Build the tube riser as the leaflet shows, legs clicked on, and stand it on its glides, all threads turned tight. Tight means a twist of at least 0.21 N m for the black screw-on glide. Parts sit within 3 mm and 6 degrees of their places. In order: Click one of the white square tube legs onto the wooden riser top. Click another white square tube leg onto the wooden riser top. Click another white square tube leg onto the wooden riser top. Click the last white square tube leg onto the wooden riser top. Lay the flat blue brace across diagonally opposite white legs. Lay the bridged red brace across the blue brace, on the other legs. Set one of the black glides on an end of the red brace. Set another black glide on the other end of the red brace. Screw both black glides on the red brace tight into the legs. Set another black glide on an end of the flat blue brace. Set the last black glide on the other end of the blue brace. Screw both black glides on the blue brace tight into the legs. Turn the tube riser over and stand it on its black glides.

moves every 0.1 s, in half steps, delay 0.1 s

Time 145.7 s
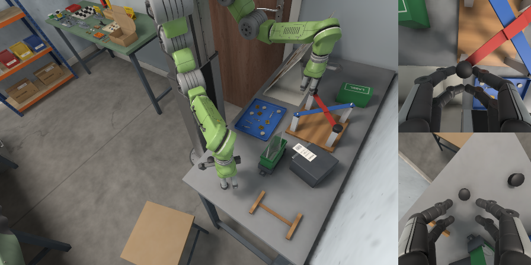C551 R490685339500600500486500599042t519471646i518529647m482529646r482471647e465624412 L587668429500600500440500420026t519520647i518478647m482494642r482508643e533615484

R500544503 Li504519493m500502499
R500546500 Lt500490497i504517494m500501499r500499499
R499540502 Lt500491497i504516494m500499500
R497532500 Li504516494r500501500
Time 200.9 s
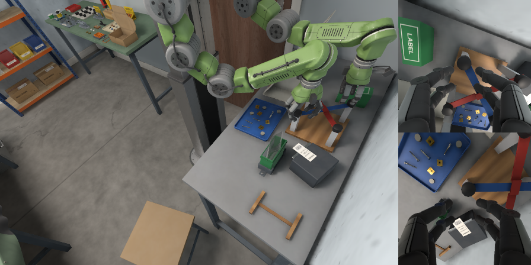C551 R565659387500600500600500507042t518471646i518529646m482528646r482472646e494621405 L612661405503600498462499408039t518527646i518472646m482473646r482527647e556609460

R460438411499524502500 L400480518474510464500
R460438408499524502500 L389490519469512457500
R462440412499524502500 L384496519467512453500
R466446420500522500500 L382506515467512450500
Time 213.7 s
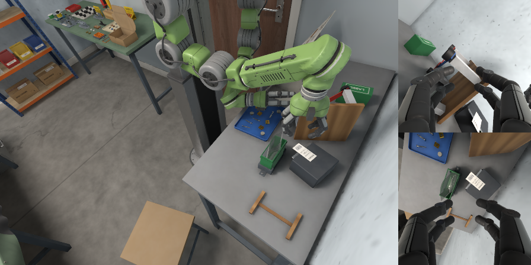C551 R551636352500600500597500476042t518471646i518529646m482529646r482471646e492601394 L562660408596491474476429434039t519528646i518473646m482473646r482528646e530632488

L496496495568486487500
L496496495570486488500
L496496495569486489500
L496496495567486491500
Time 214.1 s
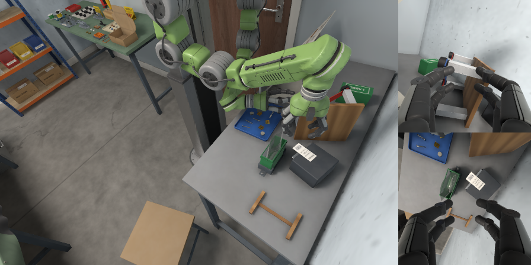C551 R551636352500600500597500476042t518471646i518529646m482529646r482471646e492601394 L561659407598494482481476405039t519528646i518473646m482473646r482528646e528631482

L498498496567488491500
L498498496569488492500
L497496493569488495500
L497496493569488495500
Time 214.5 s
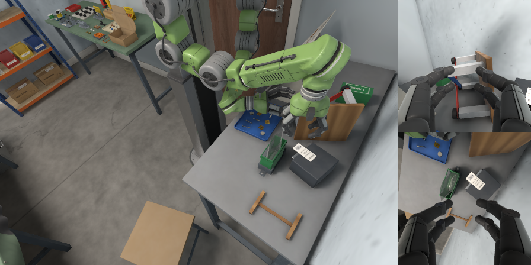C551 R551636352500600500597500476042t518471646i518529646m482529646r482471646e492601394 L561659406599496487488519403039t519528646i518473646m482473646r482528646e526630479

L496496495569488495500
L496496495568490497500
L496494495569490499500
L498496496570490501500
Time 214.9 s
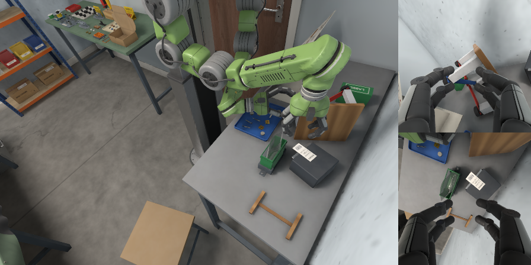C551 R550636352500600500597500476042t518471646i518529646m482529646r482471646e492601394 L561659404600498494497568427039t519528646i518473646m482473646r482528646e524629474

L496496495570490501500
L496498495569490502500
L496498495565492502500
L498496496557494503500
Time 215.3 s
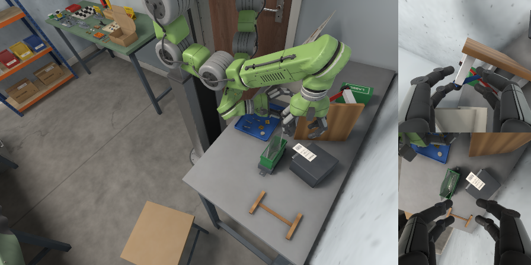C551 R550636352500600500597500476042t518471646i518529646m482529646r482471646e492601394 L560658403600501500499592462039t519528646i518473646m482473646r482528646e523627470

L500496497545494502500
L498498499533496501500
L498498499519498501500
L499498502
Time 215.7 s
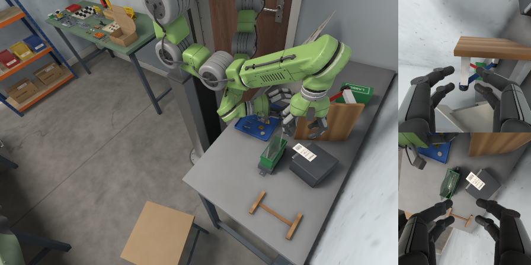C551 R550636352500600500597500476042t518471646i518529646m482529646r482471646e492601394 L560658402600501503499600492039t519528646i518473646m482473646r482528646e522625466

L500498503502500501500
hold
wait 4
L499500504
hold
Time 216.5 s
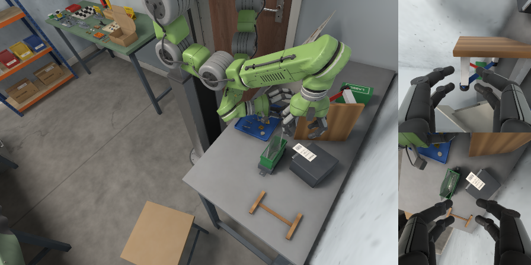C551 R550636352500600500597500476042t518471646i518529646m482529646r482471646e492601394 L560658402600502503499600493039t519528646i518473646m482473646r482528646e522625466

hold
hold
L504498501
L509498501
L518500503500498500500
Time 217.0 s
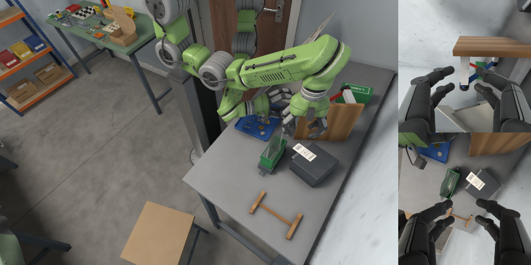C551 R550636352500600500597500476042t518471646i518529646m482529646r482471646e492601394 L561658402600502503499600493039t519528646i518473646m482473646r482528646e522625467

L527500504
L534500504
L538500505
L537500504
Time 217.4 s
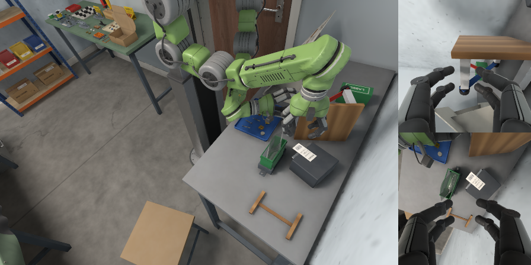C551 R550636352500600500597500476042t518471646i518529646m482529646r482471646e492601394 L567658403600502504499600493039t519528646i518473646m482473646r482528646e524626468

L531498505
L519498504
L510500502
L504500501
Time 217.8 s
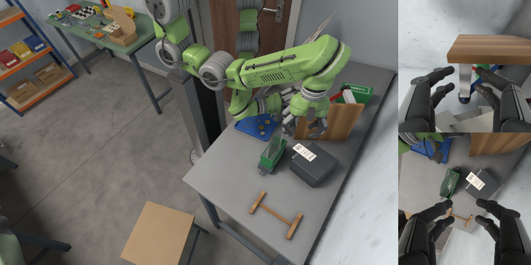C551 R551636352500600500597500476042t518471646i518529646m482529646r482471646e492601394 L572658403600502504498600493039t519528646i518473646m482473646r482528646e525626469

hold
hold
hold
Lt500495500i500505500m500505500r500495500
Lt500489500i500511500m500511500r500489500
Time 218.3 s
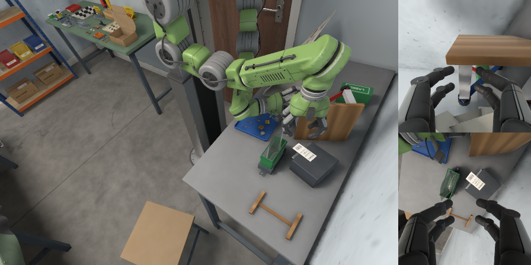C551 R550636352500600500597500476042t518471646i518529646m482529646r482471646e492601394 L573658403600502504499600493039t519528646i518473646m482473646r482528646e526626469

Lt500488500i500511500m500511500r500488500
Lt500488500i500512500m500512500r500488500
Lt500496499i500507498m500507498r500493498
Lt500480489i500529484m500528485r500471484
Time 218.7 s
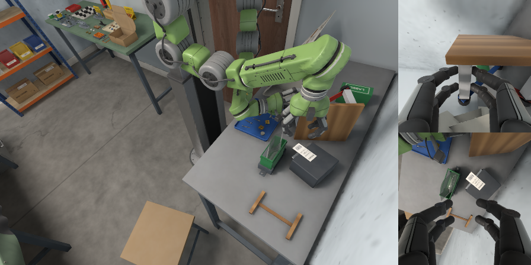C551 R550636352500600500597500476042t518471646i518529646m482529646r482471646e492601394 L573658403600502504498600493018t519517647i518483647m482483647r482518647e526626469

L500498503t500465477i500547464m500546465r500453464
Lt500459470i500552453m500552454r500447453
Lt500461471i500552455m500551456r500448455
hold
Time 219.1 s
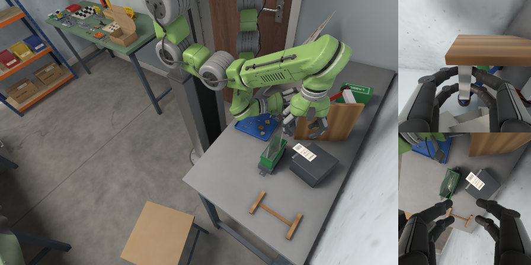C551 R551636352500600500597500476042t518471646i518529646m482529646r482471646e492601394 L573658403600502504499600493014t519515645i518485645m482485645r482516645e526626470

Lr500449456
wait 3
L496496502
L496492502
L499486502
L499480502498500499500
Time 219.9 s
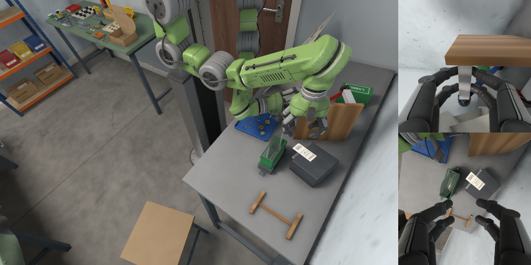C551 R551636352500600500597500476042t518471646i518529646m482529646r482471646e492601394 L573658403600502504498600493014t519515645i518485645m482485645r482516645e526626470

L499474504494500498500
L499472509488502499500
L500470514480502501500t499462474r500450458
L499472522472502502500
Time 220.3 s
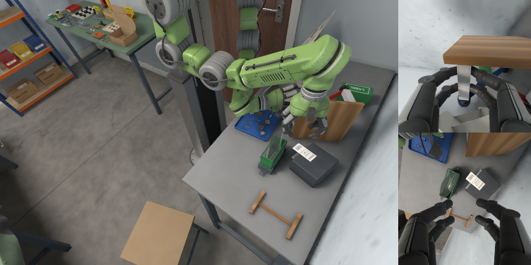C551 R551636352500600500597500476042t518471646i518529646m482529646r482471646e492601394 L573654404600503503497599488014t519515644i518484646m482484645r482515644e526626472

L500476527462502502500
L503488534453504501500i500552453m500552454r500451461
L505500535447504502500
L504512537444502503500
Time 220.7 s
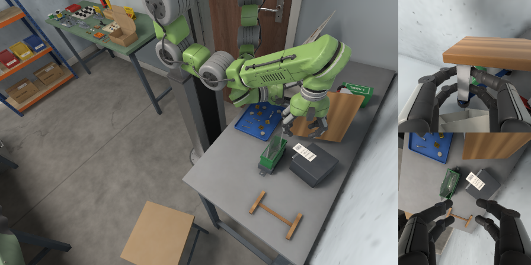C551 R551636352500600500597500476042t518471646i518529646m482529646r482471646e492601394 L574651410600509499492590458014t518515644i518484646m482483646r482514643e529627483

L503520534443502504500
L503528531443502504500
L504536529444502507500r500452462
L503540527443500509500
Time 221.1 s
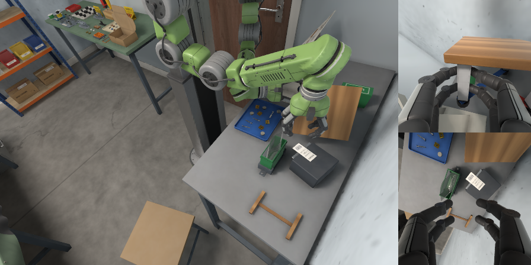C551 R551636352500600500597500476042t518471646i518529646m482529646r482471646e492601394 L575656416599512495488571431014t518515644i518484646m482483646r482514643e530628490

L503542524440500509500
L501542520440500509500
L501542516444500510500
L501542513446500511500
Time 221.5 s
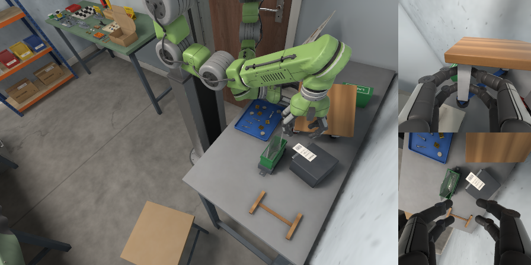C551 R551636352500600500597500476042t518471646i518529646m482529646r482471646e492601394 L576666420598516490484538409014t518515644i518485646m482483645r482514643e532629496

L499536512450498512500t501462474r500452463
L497528508457498509500
L497520505467498506500
L498512503474500502500
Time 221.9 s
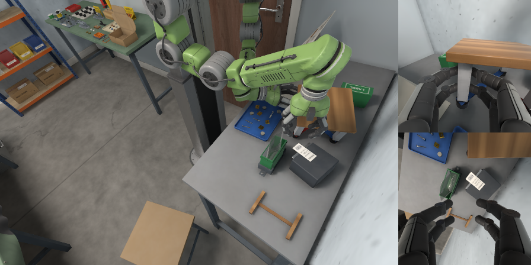C551 R551636352500600500597500476042t518471646i518529646m482529646r482471646e492601394 L576674422597521486484507402014t518516645i518485646m482483645r482514643e533630499

L498506503483500500500
hold
hold
Lr500453464
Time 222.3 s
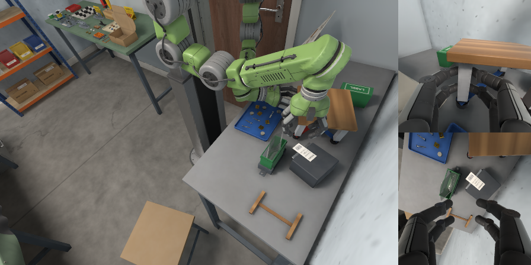C551 R551636352500600500597500476042t518471646i518529646m482529646r482471646e492601394 L576676422596522485484501401014t518516645i518485646m482483645r482514643e533630499

hold
L497494500493500495500
hold
L499500502492498494500
L499508502491496491500
L499516502490496490500
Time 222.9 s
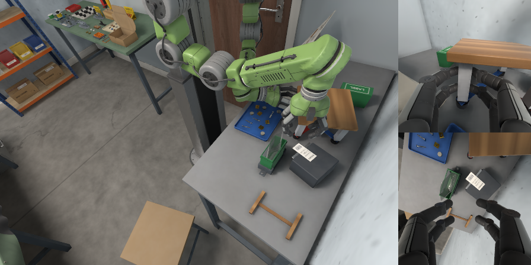C551 R551636352500600500597500476042t518471646i518529646m482529646r482471646e492601394 L576676422596521485484500401014t518516645i518485646m482483645r482514643e533630499

L499520502490496490500t501461473i499551452m499552456r499453465
L499520502490496493500
L499518502
L499512502493498495500
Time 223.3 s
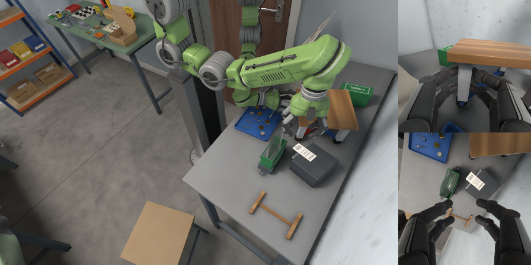C551 R551636352500600500597500476042t518471646i518529646m482529646r482471646e492601394 L576680422598517487487498401014t518516645i518485646m482484645r482514644e532631494

L499506502
L498502503
hold
hold
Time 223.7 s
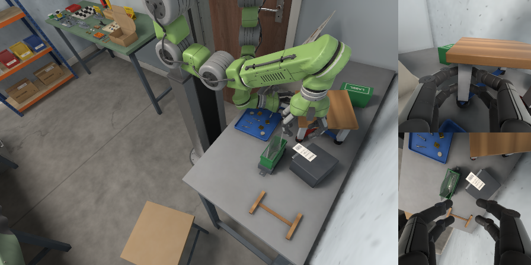C551 R551636352500600500597500476042t518471646i518529646m482529646r482471646e492601394 L576683422598516488488497401014t518516645i518485646m482484645r482514644e531631493

L499500502502500501500t500469482i499544467m499544470r499461477
Lt500489495i500518492m500518493r500485494
Lt500501500i500500501m500500501r500499500
L500500503t500501500i500499500m500499500r500500499
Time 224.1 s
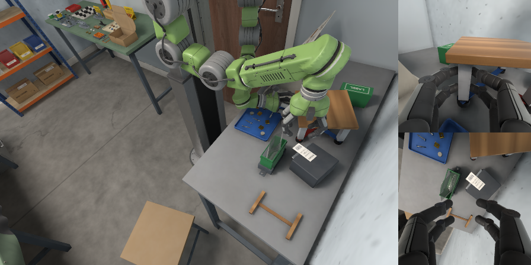C551 R550636352500600500597500476042t518471646i518529646m482529646r482471646e492601394 L576683422598517488488498401016t518516645i518484646m482483645r482515645e531631493

Lt500501500i500499500m500499500r500500499
Lt500501499i500499499m500499499r500501499
Lt500506500i500494500m500495500r500505501
Lt500511501i500487500m500490501r500511502
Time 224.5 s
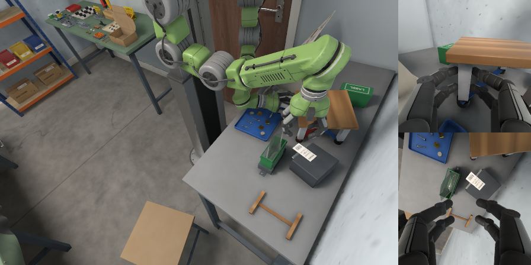C551 R551636352500600500597500476042t518471646i518529646m482529646r482471646e492601394 L576683422598517488488497401021t518519645i518482646m482481645r482517644e531631493

Li500489500m500490501r500512502
Lt500505501i500493500m500494501r500508501
Li500498500
hold
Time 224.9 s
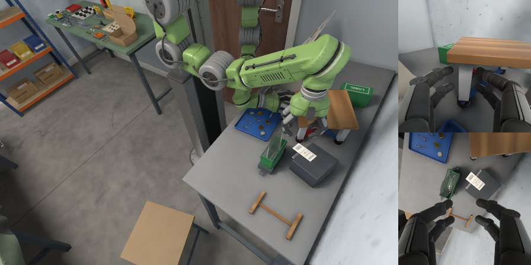C551 R551636352500600500597500476042t518471646i518529646m482529646r482471646e492601394 L576683422598517488488497401042t518529646i518471646m482471647r482529646e531631493

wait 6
L496498502
L490498503
L483496503
L473494503
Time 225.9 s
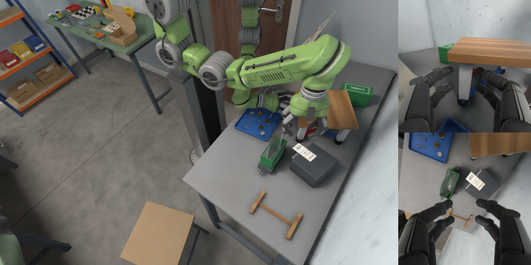C551 R551636352500600500597500476042t518471646i518529646m482529646r482471646e492601394 L575682422598517488488497401042t518529646i518471646m482471647r482529646e531631493

L464492506
L457488506
L454484507
L457480506
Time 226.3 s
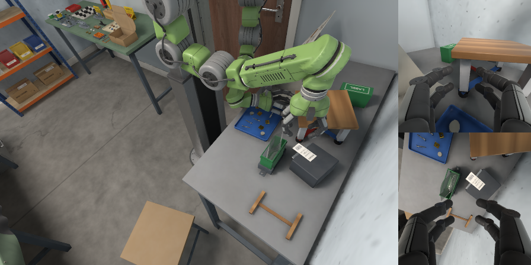C551 R551636352500600500597500476042t518471646i518529646m482529646r482471646e492601394 L568681423598517487488497401042t518529646i518471646m482471647r482529646e532631492

L461480507
L472482505
L483484503
hold
